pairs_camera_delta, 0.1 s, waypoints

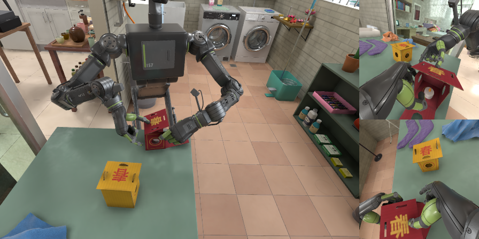R -139 51 735, 76 38 53, -22 91 -35, 52, tips 15 1 124, 15 92 125, 6 43 74, -10 40 66, -21 39 60. L -61 57 773, -68 30 67, 55 -41 73, 29, tips 16 -17 107, 16 -78 107, 6 -44 74, -10 -40 66, -21 -39 60. Base. Camera 619, 6 -77 -64

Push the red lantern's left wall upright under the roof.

R: position x=+1 y=+0 z=+0 rotation rx=-0.1 ry=-0.2 rz=-0.5 grip=-1 thumb thumb_x=+0 thumb_y=+0 thumb_z=+0 index index_x=+0 index_y=-1 index_z=+0 middle middle_x=+0 middle_y=+0 middle_z=-1 ring ring_x=+0 ring_y=+0 ring_z=+0 little little_x=+0 little_y=+0 little_z=+0 | L: position x=+0 y=-1 z=+4 rotation rx=+0.3 ry=+0.0 rz=+0.1 grip=-1 thumb thumb_x=+0 thumb_y=+0 thumb_z=+0 index index_x=+0 index_y=+0 index_z=+0 middle middle_x=+0 middle_y=+0 middle_z=+0 ring ring_x=+1 ring_y=+0 ring_z=+0 little little_x=+0 little_y=+0 little_z=-1 | base forward=+0 left=+0 turn_left=+0.0
